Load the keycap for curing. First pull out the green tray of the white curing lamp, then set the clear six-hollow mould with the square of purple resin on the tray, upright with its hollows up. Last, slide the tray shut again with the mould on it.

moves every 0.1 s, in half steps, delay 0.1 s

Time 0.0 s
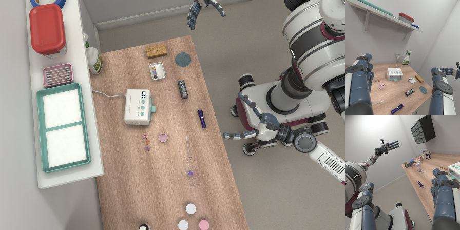C571 R532755450509507401409541494126t500425645i523574647m500574647r477574647e597734542 L549727327408507539536477590126t500576645i523426647m500426647r477426647e668733259

hold
R500508500 L498508499
R497522500501500498500e497520500 L496524499501500498500e494524498
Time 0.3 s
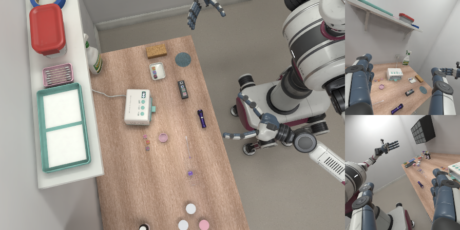C571 R532756450509507401409541494126t500425645i523574647m500574647r477574647e597734542 L549728327408507539536477590126t500576645i523426647m500426647r477426647e668733259

R496540499e496544502 L493542499e490550497
R494556498500500497500e496562502 L484566497501500496500e484564494
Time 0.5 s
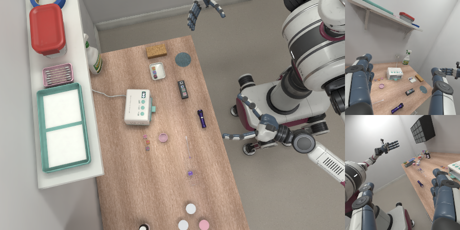C571 R532760450509508401409542495126t500425645i523574647m500574647r477574647e596739542 L549733326408508539536476590126t500576645i523426647m500426647r477426647e667738259

R496558499500500497500e496564502 L474590494502500488500e477556493
R500552500e499564502 L471602494502500486500e470548493
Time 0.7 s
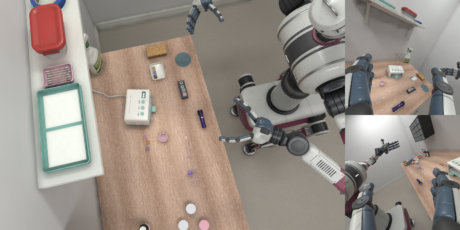C571 R532767450509508401410543495126t500425645i523574647m500574647r477574647e596745542 L546742326408511539535474590126t500576645i523426647m500426647r477426647e664744258

R500544500e500564503 L468604494504500485500e467544493
R500540500e503566503 L471596494504500485500e470546493
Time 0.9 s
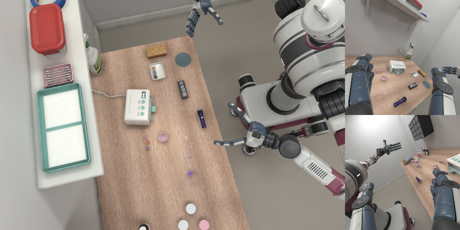C571 R532772450509508401410543495126t500425645i523574647m500574647r477574647e596752543 L542753325409515539534471590126t500576645i523426647m500426647r477426647e661749258

R500538500e504566501 L471598494504500485500e470546493
R502534501e504564501 L475596495503500487500e470548493
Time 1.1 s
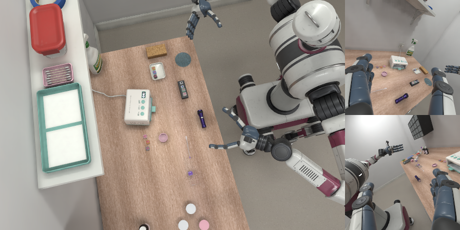C571 R532776450509508401410543495126t500425645i523574647m500574647r477574647e597759543 L539764324410519539532468589126t500576645i523426647m500426647r477426647e658754257

R502530501499500502500e507562501 L478592495503500487500e471550494
R504518501497500503500e508560499 L483566496502500488500e478554495
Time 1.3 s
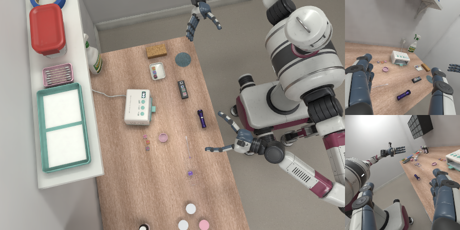C571 R532779450509508401410542495126t500425645i523574647m500574647r477574647e597766543 L537774324411523539530466589126t500576645i523426647m500426647r477426647e655760256

R507502501e508536499 L493532499
R504496501499498502500
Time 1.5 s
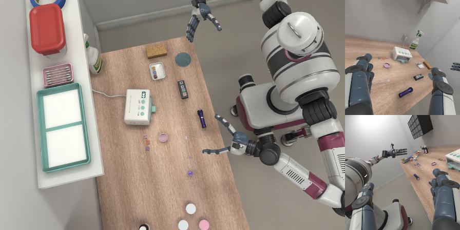C571 R532780450509507401409542495126t500425645i523574647m500574647r477574647e599771543 L536778324412526540529464589126t500576645i523426647m500426647r477426647e653764256

L503496500
R500504500500500500500
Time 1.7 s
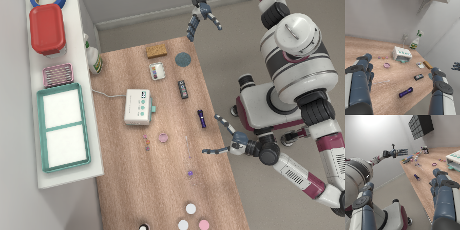C571 R533779450510507401409541494126t500425645i523574647m500574647r477574647e599770543 L536777324412525540530465589126t500576645i523426647m500426647r477426647e653763256

R496506499
hold
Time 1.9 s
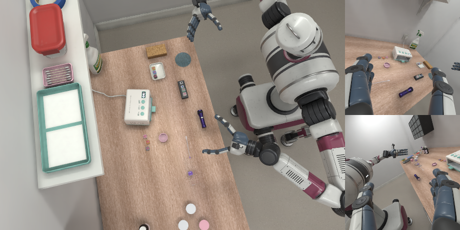C571 R532779450509507401409541494126t500425645i523574647m500574647r477574647e598770543 L536778324412526540529464589126t500576645i523426647m500426647r477426647e653763256

Li500495498r500495498
Li500487494r500487494
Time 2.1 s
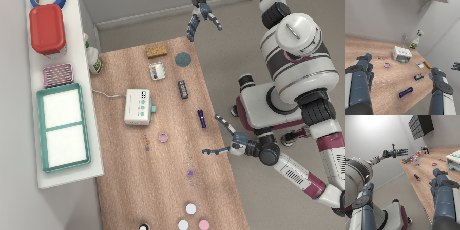C571 R533779450509507401409541494126t500425645i523574647m500574647r477574647e599770543 L536778324412526540529464589126t500576645i523425646m500426647r477425646e653763256

Li500481490r500481490
Li500485491r500485491
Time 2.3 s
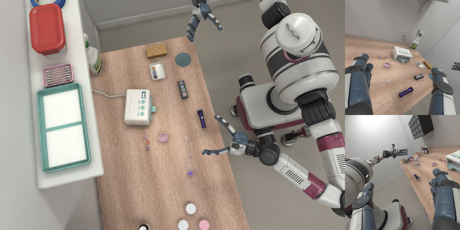C571 R532779450509507401409541494126t500425645i523574647m500574647r477574647e599771543 L536778324412526540529464589126t500576645i523414641m500426647r477414641e653763256

Li500487491r500487491
Li500488491r500488491
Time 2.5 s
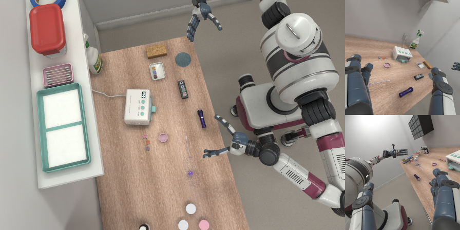C571 R532779450509507401409541494126t500425645i523574647m500574647r477574647e599771543 L536778324412526540529464589126t500576645i523406636m500426647r477406636e653763256

hold
hold
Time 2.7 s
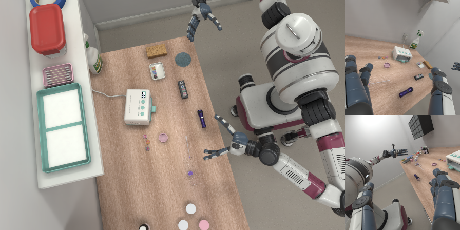C571 R532779450509507401409541494126t500425645i523574647m500574647r477574647e598771543 L536778324412526540529464589126t500576645i523399630m500426647r477399630e653763256

hold
R500500500i500505498r500505498
Ri500514493r500514493
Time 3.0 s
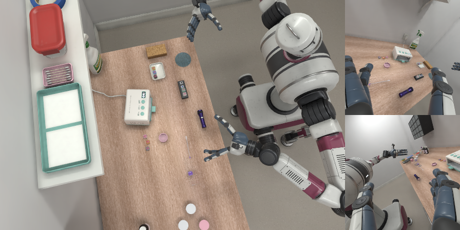C571 R532779450509507401409541494126t500425645i523574647m500574647r477574647e598771543 L536778324412526540529464589126t500576645i523398629m500426647r477398629e653763256

Ri500523487r500523487
hold
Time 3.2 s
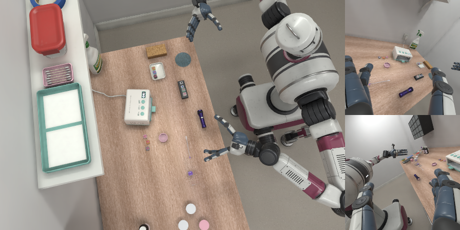C571 R532779450509507401409541494126t500425645i523582643m500574647r477582643e599771543 L536778324412526540529464589126t500576645i523397629m500426647r477397629e653763256

Ri500513491r500513491
Ri500509493r500509493
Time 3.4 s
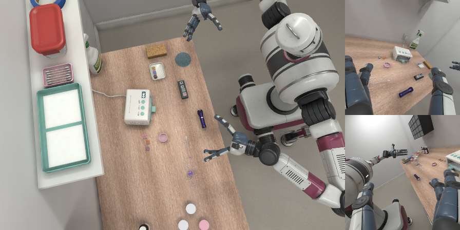C571 R532779450509507401409541494126t500425645i523596635m500574647r477596635e599771543 L536778324412526540529464589126t500576645i523397629m500426647r477397629e653763256

hold
hold
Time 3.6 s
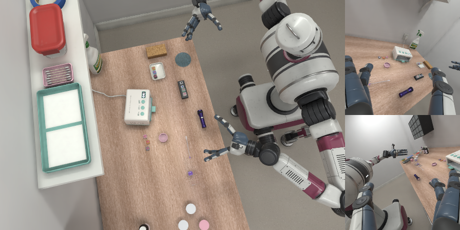C571 R532779450509507401409541494126t500424645i523601631m500574647r477601631e599771543 L536778324412526540529464589126t500576645i523397629m500426647r477397629e653763256

R495506490498504496500t500504500m500496500
R487512478498510490500t500512500m500488500
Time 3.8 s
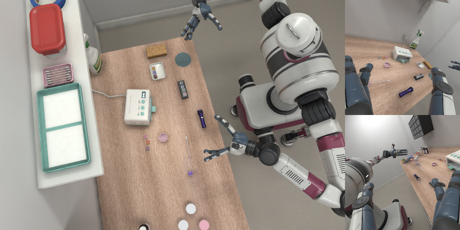C571 R532779450509507401409541495126t500425645i523603629m500573647r477603629e598770543 L536778324412526540529464589126t500576645i523397629m500426647r477397629e653763256

R477520462497520485500t500512500
R469526447496528481500t500510499m500490499
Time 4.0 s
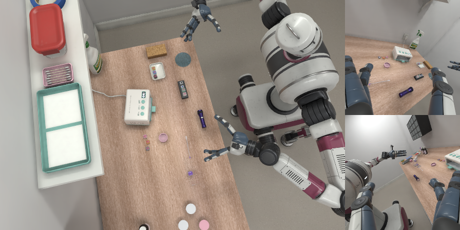C571 R530781447505506400411545498116t500432646i523603629m500565647r477603629e597770543 L536778324412526539529464589126t500576645i523397629m500426647r477397629e653763256

R464530438498530477500t500508499m500489499
R460534432501532477500t500506500m500489500 L500500500
